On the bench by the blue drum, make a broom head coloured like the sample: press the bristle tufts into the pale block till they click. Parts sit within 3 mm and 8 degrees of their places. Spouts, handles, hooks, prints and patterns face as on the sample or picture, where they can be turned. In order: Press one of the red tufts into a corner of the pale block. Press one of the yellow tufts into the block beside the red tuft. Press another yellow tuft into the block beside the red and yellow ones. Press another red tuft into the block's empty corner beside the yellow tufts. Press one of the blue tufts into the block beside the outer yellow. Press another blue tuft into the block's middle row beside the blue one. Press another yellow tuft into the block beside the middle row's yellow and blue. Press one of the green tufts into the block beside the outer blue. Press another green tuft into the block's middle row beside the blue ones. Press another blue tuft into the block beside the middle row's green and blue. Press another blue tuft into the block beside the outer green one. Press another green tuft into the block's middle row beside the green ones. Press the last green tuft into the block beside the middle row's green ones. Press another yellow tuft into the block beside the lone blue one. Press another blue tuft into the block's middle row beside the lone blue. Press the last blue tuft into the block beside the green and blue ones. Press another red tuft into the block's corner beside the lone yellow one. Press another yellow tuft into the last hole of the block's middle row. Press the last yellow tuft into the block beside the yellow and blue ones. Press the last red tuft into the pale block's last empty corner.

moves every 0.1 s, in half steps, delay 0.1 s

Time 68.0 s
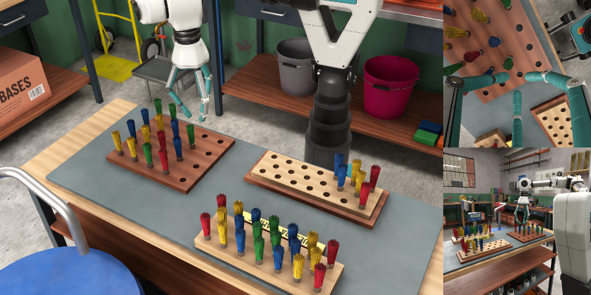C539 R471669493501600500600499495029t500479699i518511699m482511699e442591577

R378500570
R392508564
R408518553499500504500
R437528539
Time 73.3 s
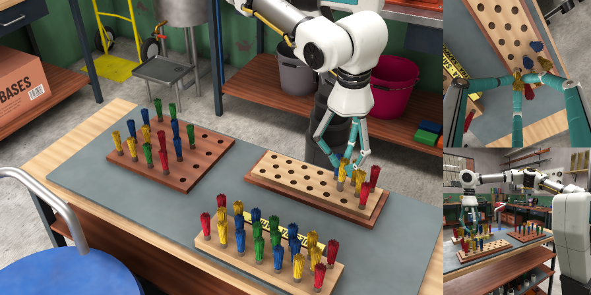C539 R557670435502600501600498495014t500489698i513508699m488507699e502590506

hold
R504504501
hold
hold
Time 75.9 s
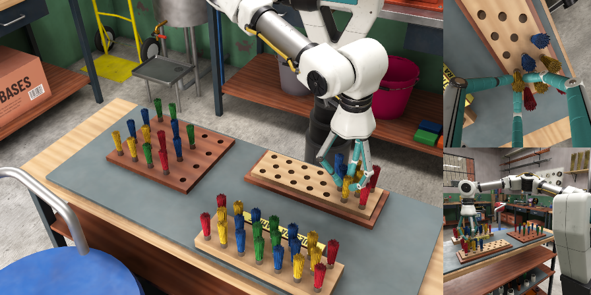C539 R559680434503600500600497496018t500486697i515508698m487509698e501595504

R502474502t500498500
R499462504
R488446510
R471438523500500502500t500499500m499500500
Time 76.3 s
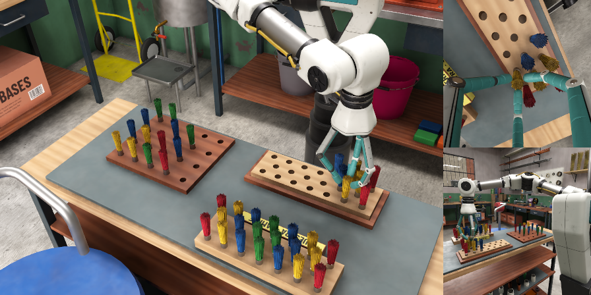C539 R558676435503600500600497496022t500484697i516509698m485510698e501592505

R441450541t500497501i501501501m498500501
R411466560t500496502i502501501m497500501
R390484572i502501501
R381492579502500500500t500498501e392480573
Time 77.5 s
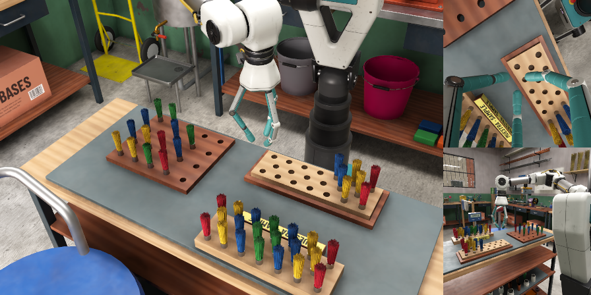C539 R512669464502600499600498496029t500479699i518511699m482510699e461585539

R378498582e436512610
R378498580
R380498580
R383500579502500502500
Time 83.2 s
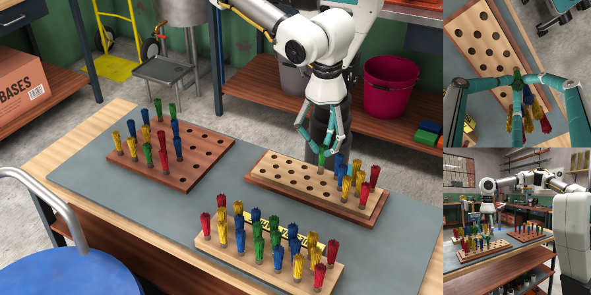C539 R549677459504600499600496496014t500488698i512508698m488507699e482585518

R502528500
R502526500
R504528503
R502528500
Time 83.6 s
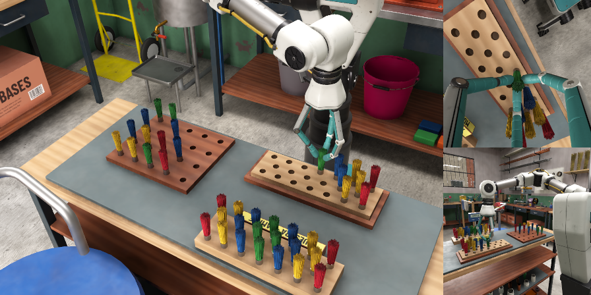C539 R549680459504600498600496496013t500488698i512507698m489506698e482587517

Rt500519493i475485489m525486489
hold
hold
R502512502t500510497i487492495m513493495
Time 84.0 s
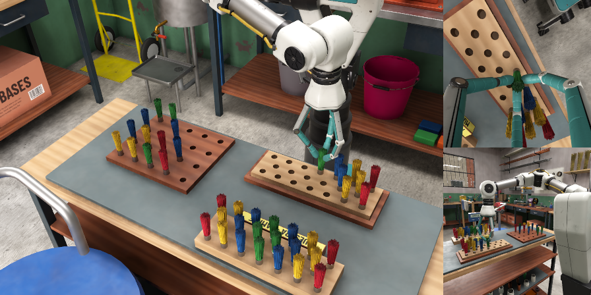C539 R549680459504600498600496496013t500488697i512507697m489506698e482587517

R502502502t500499500i500500501m500500501
R504500501i501500500
R504498501t500498500i501500500m499500500
R504494503t500498500i501501499m499500499
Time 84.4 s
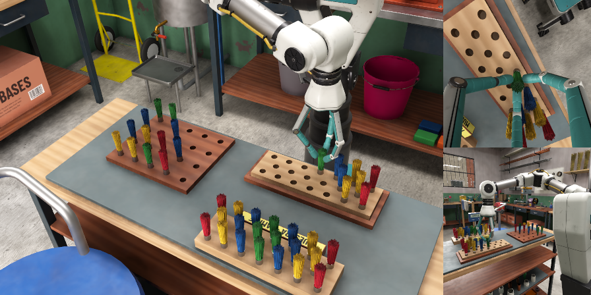C539 R549680459504600499600496496017t500486697i514508698m487507699e482587517

R504486503t500498500i501501500m498501499
R504474503i501501500
R500460502
R485446503500500502500
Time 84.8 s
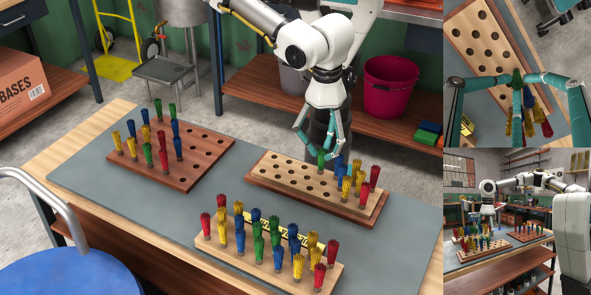C539 R549678459504600499600496496021t500484698i515509698m485508698e482586517

R464438507
R428450512t500499500m499501500
R395468518502500502500t500497501i502501501m497502501e436492557
R370484519t500496501i503501501e424500567
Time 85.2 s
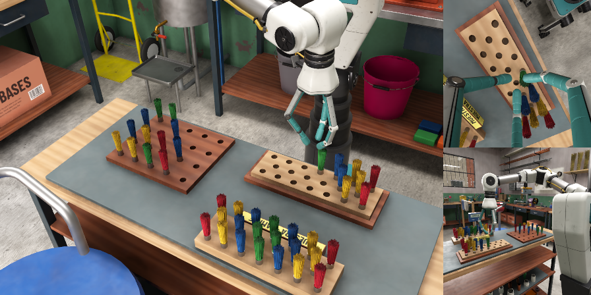C539 R542670460503600499600497496022t500483698i515509698m485509698e479583522

R357492521t500497501i503501501
R355496523t500498501i502501501m499501501
R355498524
R355500523
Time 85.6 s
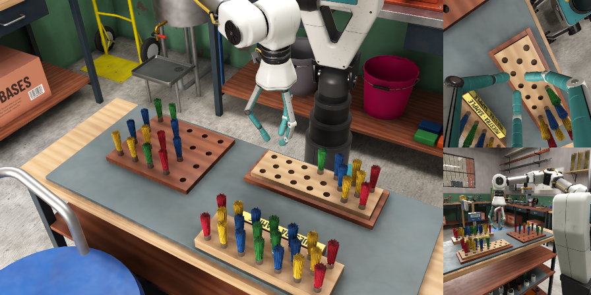C539 R520669463503600499600497496029t500479699i518510699m482510699e467583533

R355500524502500502500
R355500523
R355498523
R357498523e454520566
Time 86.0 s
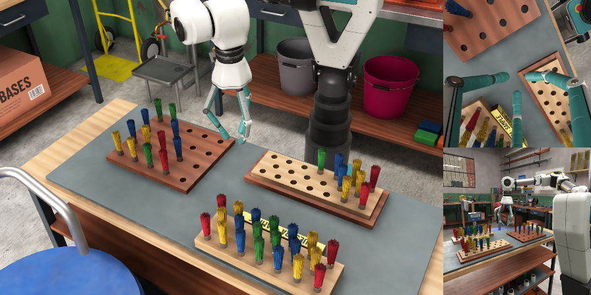C539 R494669467502600500600498496030t500479699i518511699m482511700e454588547

R355498523
R355498523
R355498523499500504500
R355498524
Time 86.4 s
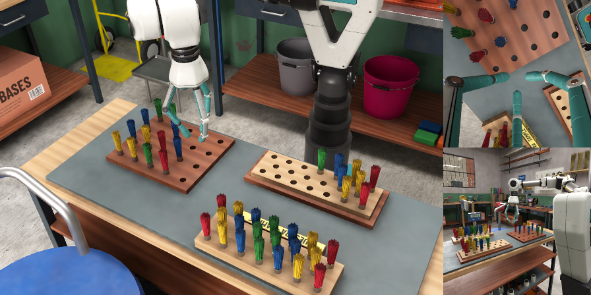C539 R471669470502600500600498496030t500479699i518511699m482511700e448591557

R357500523501502504500
R371508522
R391518517
R426528512
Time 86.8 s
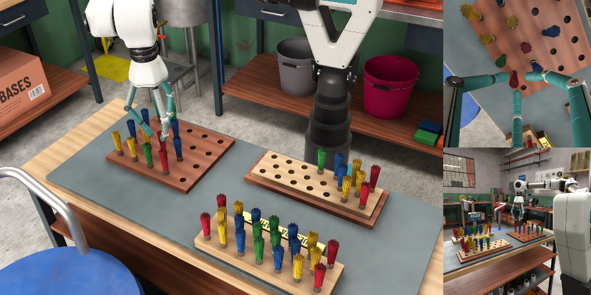C539 R451670473501600500600499496030t500479699i518511699m482511700e445594562

R460530508e493516505
R485524505
R498512502
hold
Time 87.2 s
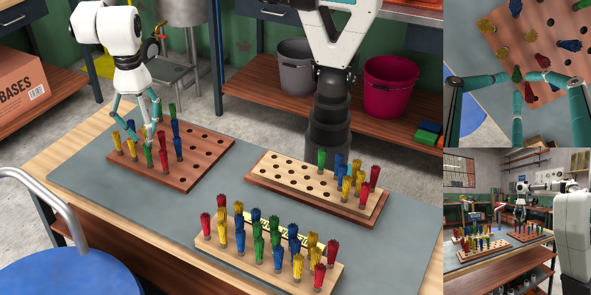C539 R444675475500600500600500495030t500479699i518511699m482511700e443597564

hold
hold
R504510501
R504522501
R504532503
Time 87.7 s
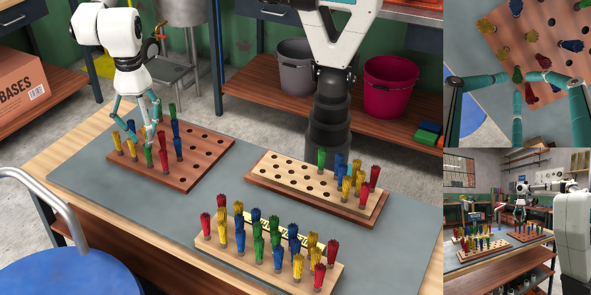C539 R444675475500600500600500495030t500479699i518511699m482511700e443597564

R502532502t500502500i498499500m502498500
R502526502t500504500i496498500m504497500
R502518500t500504500i496498500m504497500
Rt500504500i496498500m505498500
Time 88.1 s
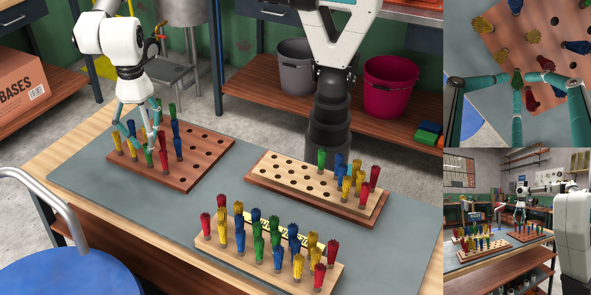C539 R444681475500600500600500495024t500482699i516509699m484509700e443599564

Rt500504500i496497500m504498500
Rt500504500
R504494503t500507497i491494496m510495496
R504482501t500514494i481489491m520489491
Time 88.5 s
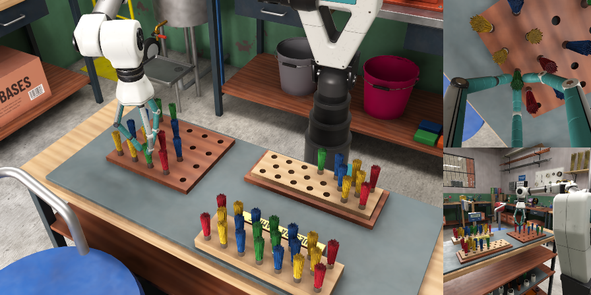C539 R444682475500600500600500495018t500485700i514508700m487507700e442599564

R504466501t500520492i474485487m527485487
R504440501i474485488
R504416501
R510392500
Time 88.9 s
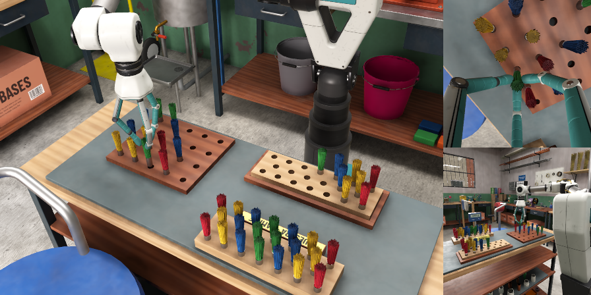C539 R444676475500600500600500495014t500487698i512507698m489506699e443598564

R523378496m526485487e520452494
R555392488e523452484
R587416480e525458474
R615454476e525470466
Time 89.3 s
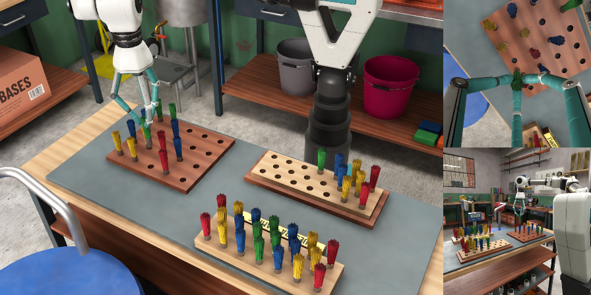C539 R448659474500600500600500495014t500487698i512507698m489506699e445591564

R630482472e524480460
R638502470500500498500e525486454
R640510470e526490450
R641514468e529492447
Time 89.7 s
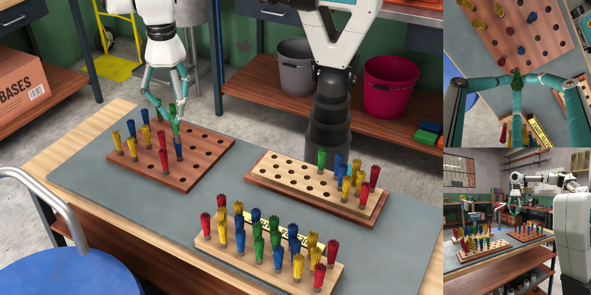C539 R470656468500600500600500495014t500487698i512507698m489506699e451586556

R642516471e534492439
R643516469e539492436
R642516471e543492435
R640514470498500498500e548492434
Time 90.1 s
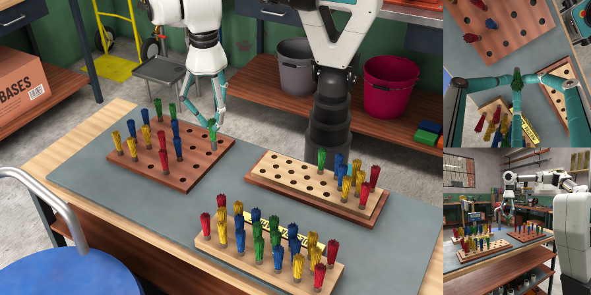C539 R492659463501600500600500495014t500487698i512507698m489506699e457584545

R640514470t500518493m527486487
R641514468
R642516471
R642516471500500498500
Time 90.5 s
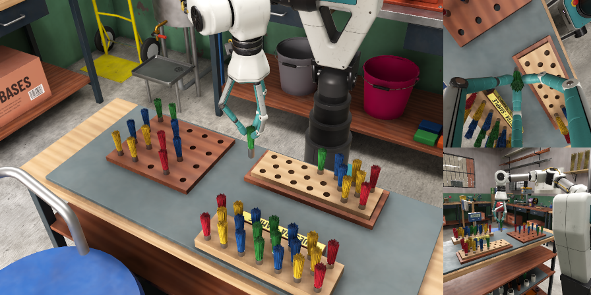C539 R513662458501600500600499495014t500487698i512507699m489506699e466582534

R642516471
R640518470
R636522470498500498500
R621534473
